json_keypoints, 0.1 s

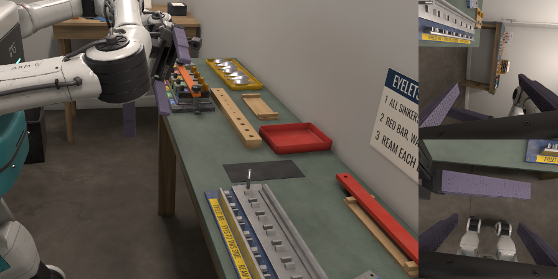R 370 46 159, 0 0 -100, 0 -100 0, 128. L 465 -11 259, 3 -96 -27, 26 -26 93, 128. Base. Camera 367 -878 566, 18 88 -44, 98 -18 6
{"right": {"points": [369.6, 45.9, 278.9, 369.8, 120.0, 158.9, 369.7, -28.0, 158.8]}, "left": {"points": [461.3, 104.4, 291.8, 484.6, -29.9, 327.9, 445.6, 7.9, 190.3]}, "base": [0.0, 0.0, 0.000]}

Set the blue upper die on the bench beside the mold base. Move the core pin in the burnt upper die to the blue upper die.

{"right": {"points": [369.6, 45.8, 278.9, 369.7, 120.0, 159.0, 369.6, -28.0, 158.8]}, "left": {"points": [459.9, 100.7, 269.5, 457.2, -40.2, 266.3, 450.7, 40.5, 142.4]}}
